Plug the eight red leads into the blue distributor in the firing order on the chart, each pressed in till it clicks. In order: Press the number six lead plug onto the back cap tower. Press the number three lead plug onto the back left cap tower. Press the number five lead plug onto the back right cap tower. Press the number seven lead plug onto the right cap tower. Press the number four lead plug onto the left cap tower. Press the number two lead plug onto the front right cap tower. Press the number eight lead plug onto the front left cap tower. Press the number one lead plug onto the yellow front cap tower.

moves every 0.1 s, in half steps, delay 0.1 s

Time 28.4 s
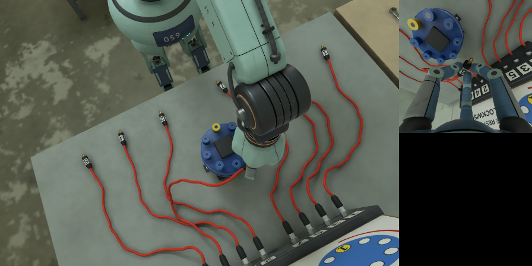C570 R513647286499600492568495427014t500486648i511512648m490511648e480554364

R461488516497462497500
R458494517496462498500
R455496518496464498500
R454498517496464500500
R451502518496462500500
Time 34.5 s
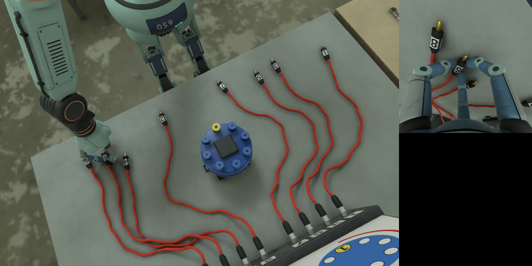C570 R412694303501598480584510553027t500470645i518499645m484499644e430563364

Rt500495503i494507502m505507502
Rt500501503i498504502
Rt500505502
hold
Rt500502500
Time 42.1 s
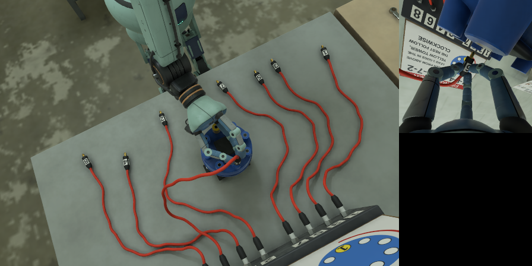C570 R505654290556524421582496557013t500487647i510511647m489512648e464558369

R500510500
hold
hold
hold
hold
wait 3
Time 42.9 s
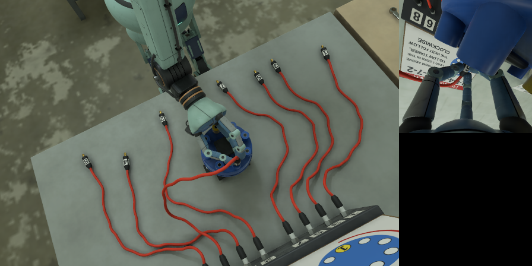C570 R505656290556524421582496557013t500487647i510511647m489512648e465560368

R500508500
R500514500
R500518500
R499518502
R499522502
R502524501
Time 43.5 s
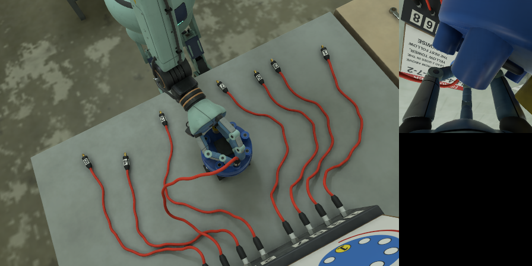C570 R505658290556523420582497557013t500488647i509512647m488512648e465562367

R502518501
hold
R502510501
R502504501
R502502501
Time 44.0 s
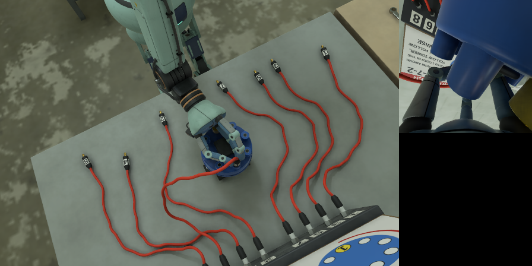C570 R505659290556522420582497557013t500488647i509512647m488512648e465563366

R504500502
R504500502
R504500502
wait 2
Rt500491498i507493499m496492498
Ri510491498m493490497
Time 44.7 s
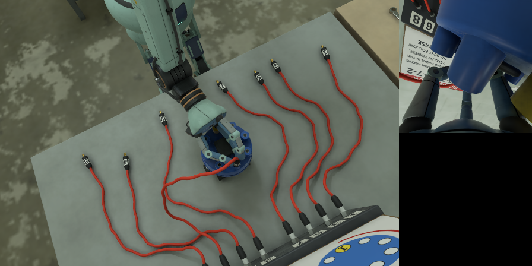C570 R505658290556524420582496557013t500487647i509511647m489512648e465562367

Rt500491497i512492498m491490497
Rt500491497i512492499m493490497
Rt500491497i512494501m496494500
R496504500t500486501i510495503m501498502
Rt500491503i507495503m508502501
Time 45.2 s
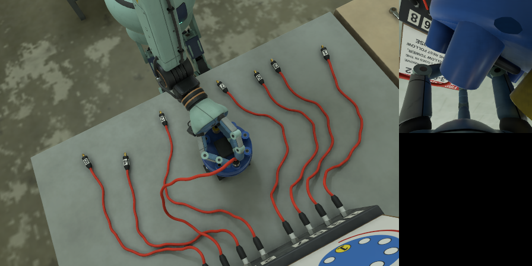C570 R506658290556524421582496557025t500473643i515506645m482503645e465562367

hold
Rt500500502i495502499m505504500
Ri491503498m504505499
Ri488504497m503506499
Ri490503497m502505499
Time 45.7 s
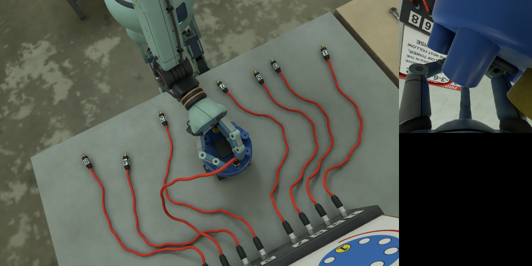C570 R505658290556524421582496557028t500465646i514508647m487508647e465562367

Ri500499500m500501500
Ri505497501m498497500
R501498503t500501500i507497502m497496501
R501498509i505499501
R498494514504502502500i505499501
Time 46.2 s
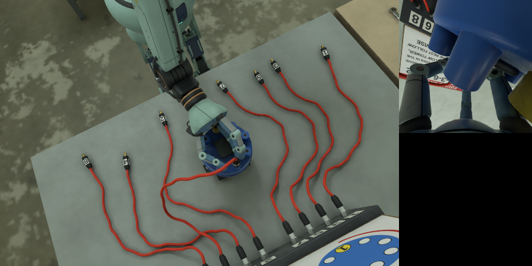C570 R506658290556524421582496557026t500465646i510508646m488509646e465562367

R497488518509504504500i502500500m500499500
R497488527517504507500
R497488538522506509500i499500500
R504488552529506513500
R515490567537506516500
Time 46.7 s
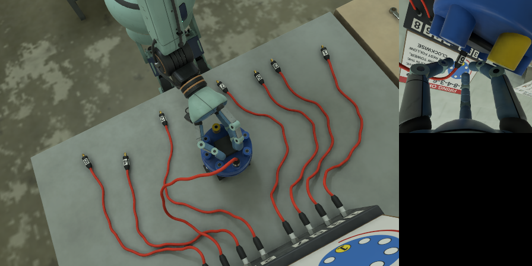C570 R504656297552535422584494553028t500466646i514507646m486508647e465553375

R523496579542506518500
R531502585544504519500
R539508586545504517500
R544514586545502517500
R541516572537500516500
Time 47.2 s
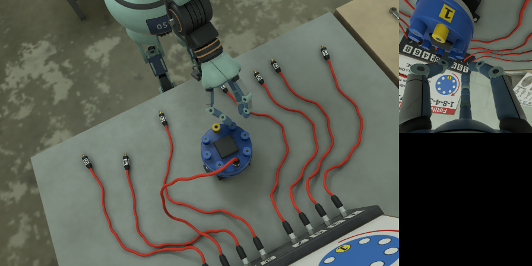C570 R510657319539569439589489545027t500466646i513507647m487508647e467538394

R530514548525500513500
R523512534518500510500
R522510531517498505500
R522508529517498505500
R520510528514500508500
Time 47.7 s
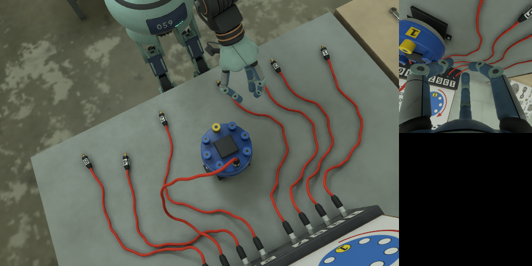C570 R518661334531585458590489542027t500466646i513507647m487508647e470536400

R529518543520500513500
R546528565531500520500
R558538577538498523500
R560542578540498524500
R561548576539498525500
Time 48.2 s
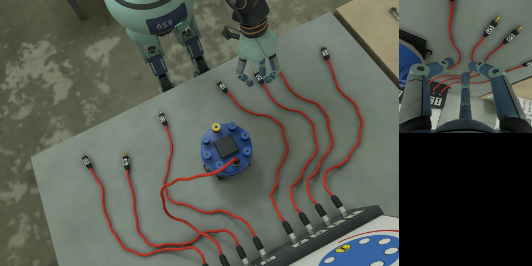C570 R527667348517596480591493540027t500466646i513507647m487508647e478539399

R562554574538498527500
R555556565534498528500
R546556555529500523500
R534552538523500518500
R519544521513500510500
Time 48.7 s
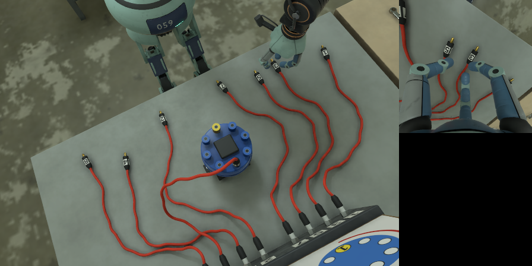C570 R541681368491599512592504540027t500466646i513507647m487508647e499556394

R509528510507500505500
R503512503
R500502500
hold
hold
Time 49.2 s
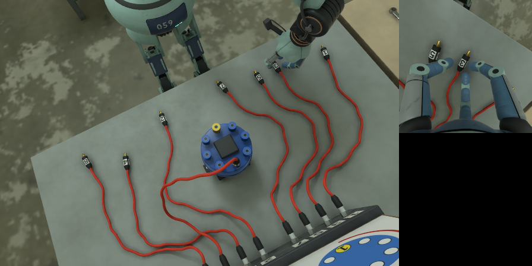C570 R544688371485597518591506540027t500466646i513507647m487508647e504563392

hold
R504508500500498500500
R508516501501496498500
R506524501
R502528501
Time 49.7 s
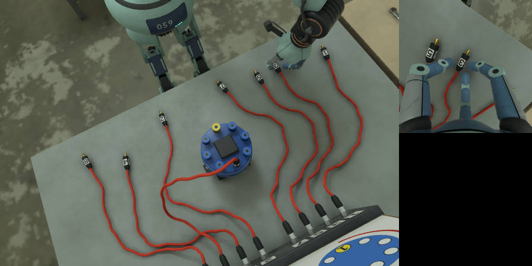C570 R545690371486597518591505542027t500466646i513507647m487508647e505565392

R500522500
R500514500
hold
hold
hold
Rt500510502i497499500m503498500
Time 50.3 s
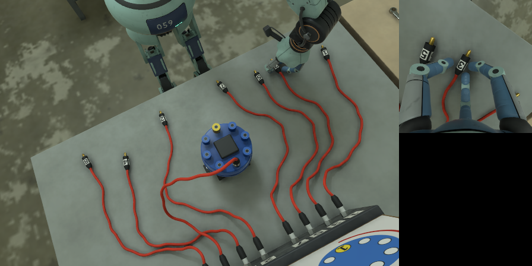C570 R545694371486597518591505542027t500466646i513507647m487508647e507568390

Rt500508503
Rt500509503
Rt500513500
Rt500515498
Rt500516497
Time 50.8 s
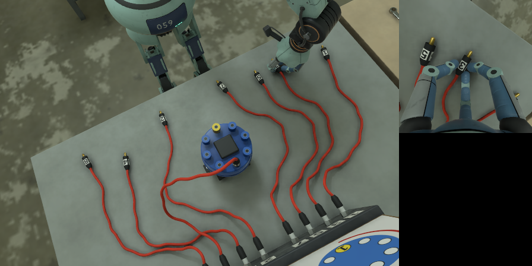C570 R545694371486597518591505542015t500478650i511507647m489507647e507568390

Rt500518495i499498500m501498499
Rt500520493i499495499m501494498
Rt500523490i499491499m502490498
Rt500525486i498487497m503486496
Rt500527483i497484495m504483495
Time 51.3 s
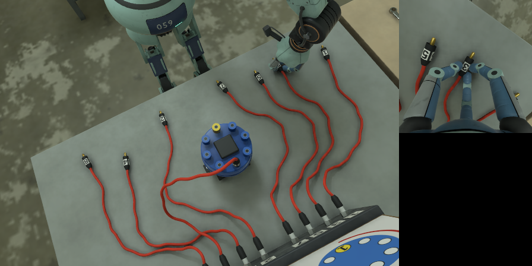C570 R545694371486597518591506542014t500485650i510511648m489511648e507568390

Rt500527483i496483493m507482493
R500500500
R499486497499502493500t500511496i500494498m501493498
R496468494496504485500t500518493i499489497m501489497
R492454488490508478500t500521491i498485496m502484495
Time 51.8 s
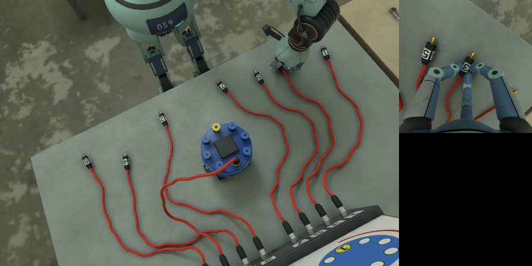C570 R545692371490598517591502541015t500485649i511511648m489512648e506566391

R488448482488512473500t500524488i496483494m505483493
R482444471483516469500t500527484i494482493m507482492
R479442463477518466500t500527483i492481492m509481491
R475444457474518469500
R474448454471518472500
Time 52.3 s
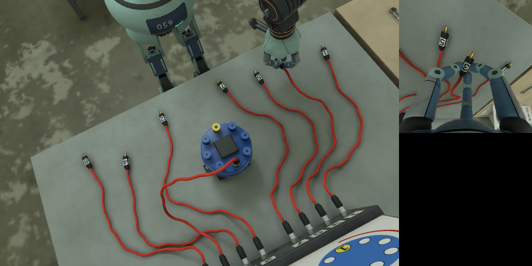C570 R541677363519598501594482530014t500486649i511511648m490512647e491549395

R473452451466520477500
R474454450463520480500
R474458445461518483500
R471462442459518489500
R469466441459518495500
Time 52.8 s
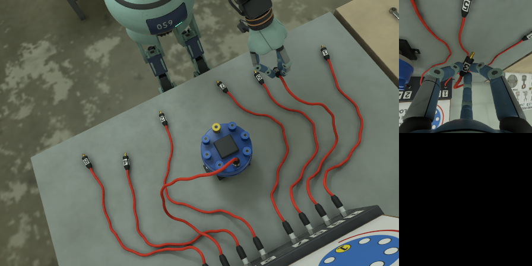C570 R535664348536586465593470522014t500486649i511511648m490512647e478538401

R468468438457520499500
R470468437458520502500
R472472438458520506500
R473476436459522509500
R476478435460522511500
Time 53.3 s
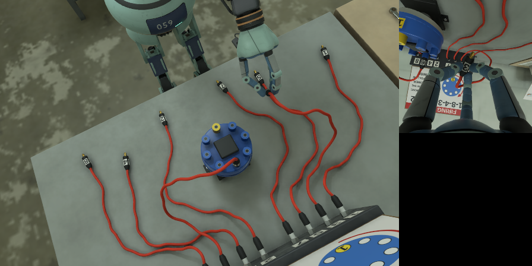C570 R527654329526565429596478515014t500486648i511511648m490512647e478538402

R476482433461524516500
R476486433462526517500
R476490433464526517500
R478494434467528516500
R481500437470526515500
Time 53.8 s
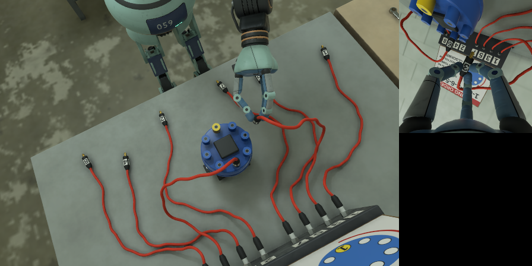C570 R519648310499538408600494497014t500486648i511511648m490512647e487547395

R484504445475524513500
R488506456481518509500
R492506468487512505500
R494506482
R499502493497502501500
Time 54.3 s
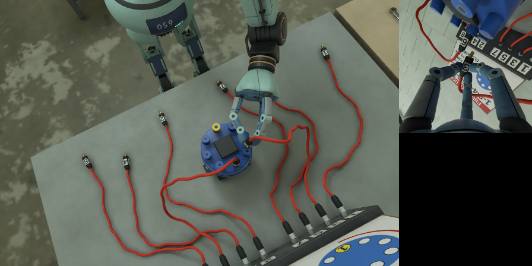C570 R514648297480520404598500480014t500486648i511510648m490512647e495560386

hold
R502500501
hold
hold
hold
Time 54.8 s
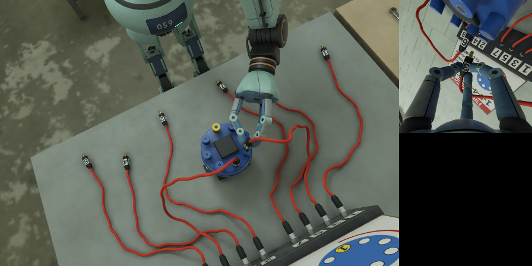C570 R514649297480520404598501479013t500486648i511510648m491512647e496561385

hold
hold
R500506500501500492500
R502510501502502486500
R502510501500502485500
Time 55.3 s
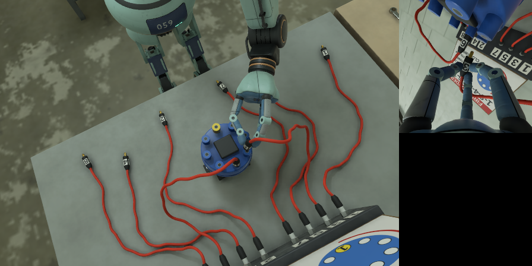C570 R514650297480521404598497479013t500486648i512510648m491512647e496561385

R501512503502500486500
R499516502
R500518500
R501516498
R500512500
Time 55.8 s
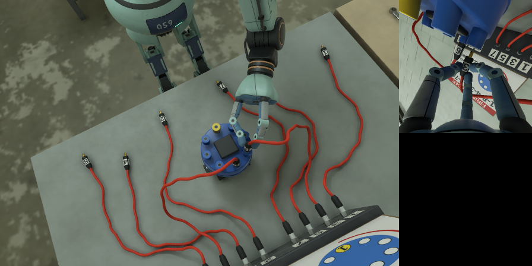C570 R515654297482524405597490479013t500486648i512510648m491512647e496562384

R499512502
R500510500
R500506500
hold
hold
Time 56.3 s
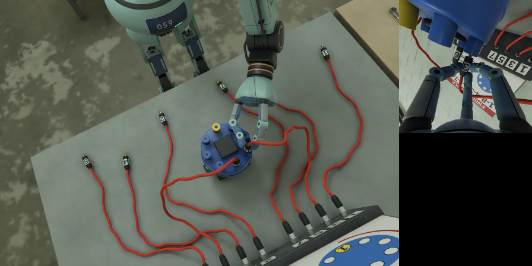C570 R515656297482524405597490479013t500486648i511510648m491512647e497564383

hold
R501508498
R501514498
R498518499
R498520499501500498500
R501524498
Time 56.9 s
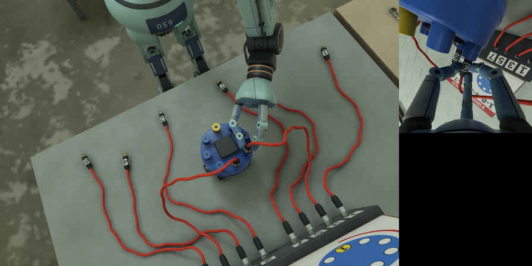C570 R514657297482523404597489479013t500486648i511510648m490512647e498566382

R501522498
R501520498
hold
R501512498
R501506498
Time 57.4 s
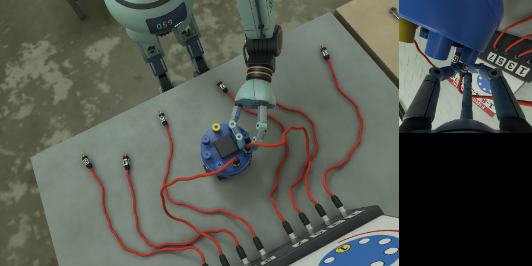C570 R514659297482522404597489479013t500486648i510510647m489512647e498567382

R503504497
R505500498
hold
hold
R503502497t500495499i506499499m492496499
Rt500491498i510498499m487493499
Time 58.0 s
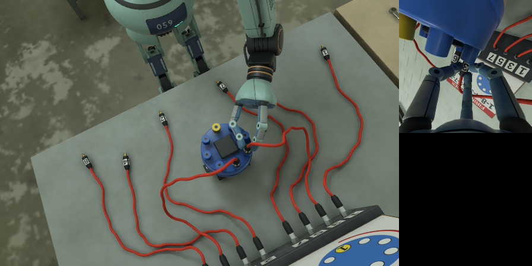C570 R515658297482524405597489479013t500486648i511510648m490512647e498566382

Rt500491498i511497499m487493499
Rt500491497i511498499m486493499
Rt500488498i500501499m491494499
Rt500485500i494503500m497496500
Rt500489502i488504501m503498502
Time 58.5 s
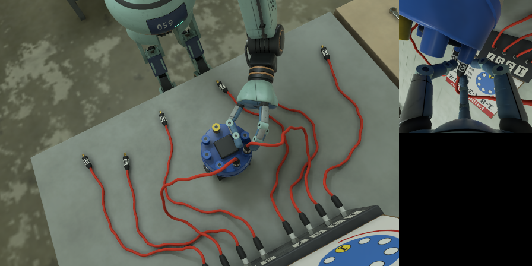C570 R515659297482524405597489479032t500472645i521507646m479506645e498566382

Ri494501501m509500501
Rt500499501i498499500m511503501
Ri502498500m513505500
Rm512504499
Rm508501498
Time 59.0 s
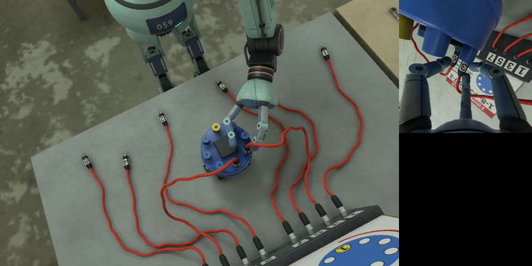C570 R515658297482524405597489479031t500462647i513509647m488511648e498566382

Rm499496497
Rm493496499
R502500501m488495500
R507496505m485494501
R507494509500498500500m484494501
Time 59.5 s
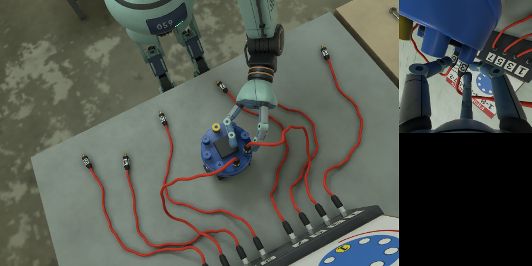C570 R515658297482524405597489479030t500462647i514508647m490510645e498566382

R505492513505494498500m488497501
R504490517511490494500t500501500m500502501
R502490525517486492500t500502500m507504501
R506490533523484488500t500503500m509504500
R509488541529480484500
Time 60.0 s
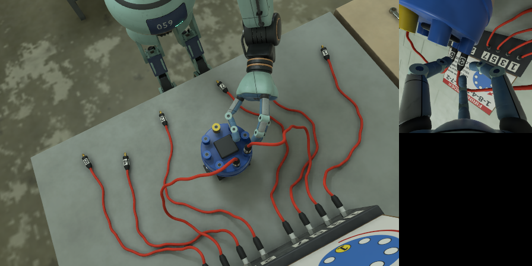C570 R517656302490531406598487485035t500463647i514508647m479507647e495559386

R510490548533476484500t500502500
R510496552535474485500m502500500
R511500555539474486500
R511504555540476487500
R513508556541478490500
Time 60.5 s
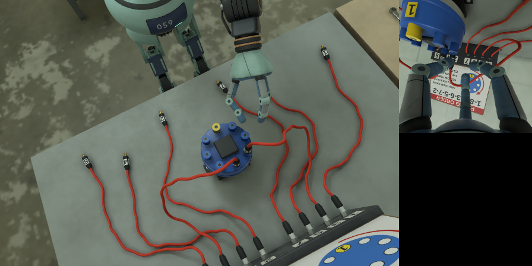C570 R520655315515558420597476501030t500466647i515508647m485509647e482543395

R515514556542478494500
R515518556543476497500
R516520555543476501500
R516524555543476507500
R517528553541478511500
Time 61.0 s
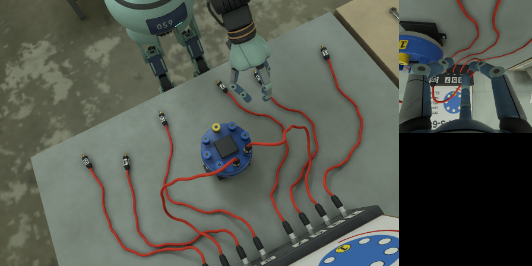C570 R524660332531582453595470510030t500466647i515508647m485509647e474537399

R517530551540478513500
R518534549539476517500
R519536547537476520500
R518540545535478524500
R518544545532478527500
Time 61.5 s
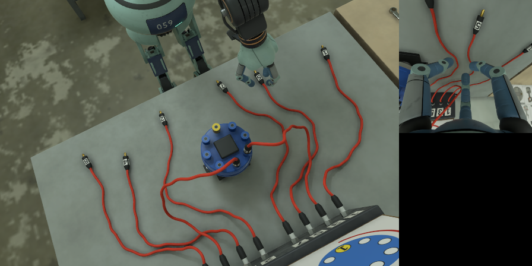C570 R528669348523597491595479521030t500466647i515508647m485509647e478542395

R515548541529478530500
R513550536525478528500
R511548531521482527500
R509546524516486524500
R508542517511490515500
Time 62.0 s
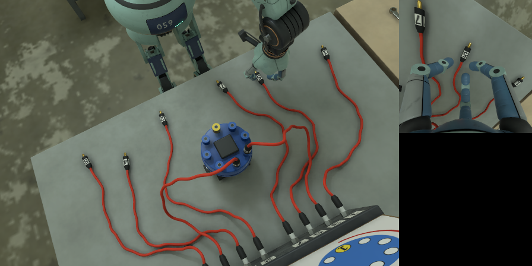C570 R530682359495598518593498537030t500466647i515508647m485509647e492556387

R505532509507494509500
R500516504
hold
R500500500
hold
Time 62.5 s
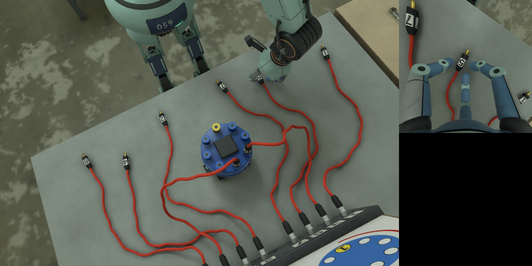C570 R531689361485596523591504542030t500466647i515508647m485509647e498564385

Ri497498500m503498500
hold
hold
hold
hold
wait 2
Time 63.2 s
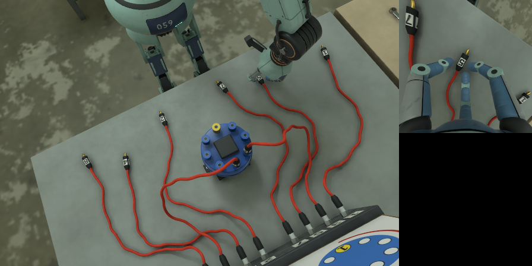C570 R531689361485596523591504542025t500466647i512507647m488507647e498564385

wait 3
R500508500
R502516501
R502520501502500501500
R500522500
R498516499
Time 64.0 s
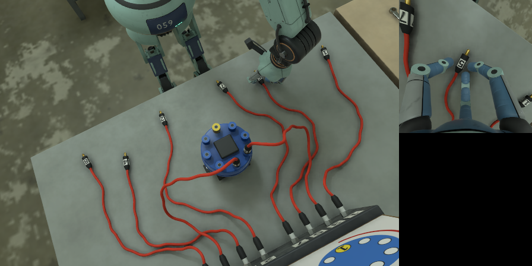C570 R531692362485596524591504542025t500466647i512507647m488507647e499566384

R500510500
hold
hold
hold
Rt500511502i499499500
Rt500509503m502499500
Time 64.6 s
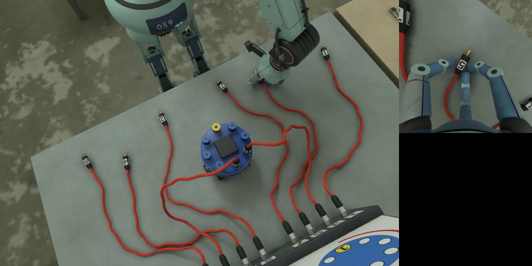C570 R531694361485596524591504542024t500466647i512507647m489507647e500567383

Rt500511502m503498500
Rt500515499i499500500m504498500
Rt500517497m501499500
Rt500518495m500499499
Rt500522492i499498499m499497498
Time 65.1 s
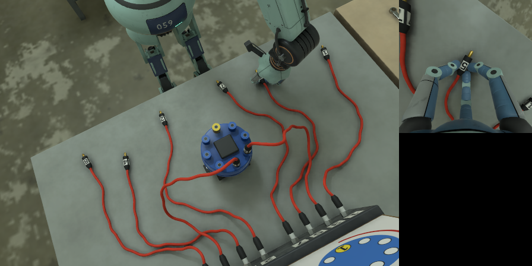C570 R531694361485596524591504542014t500481650i511508647m491508648e500567383

Rt500524489i499495498m498493497
Rt500526485i499490497m498489496
Rt500527483i499485496m500485495
Rt500527482i497483495m504483495
hold
